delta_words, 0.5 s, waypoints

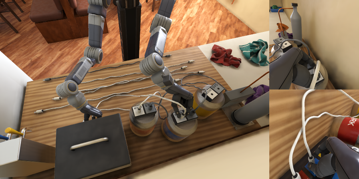R -207 682 187, -5 66 -75, 86 41 30, 3, tips 17 34 124, 16 59 125, 7 45 63, -10 43 56, -22 42 51. L 192 509 193, 8 75 -66, -99 1 -11, 3, tips 16 -35 124, 16 -60 125, 7 -45 62, -10 -43 56, -22 -42 51. Base. Camera 736, 0 85 52, 100 0 0

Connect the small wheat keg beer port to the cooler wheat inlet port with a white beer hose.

R near 2 close 3t500529487i505472486m500500501r500500500l500499501 L down 8 away 1 tipright 1 close 3t501471487i506529486m500500500r500500500l500500500 B500500500
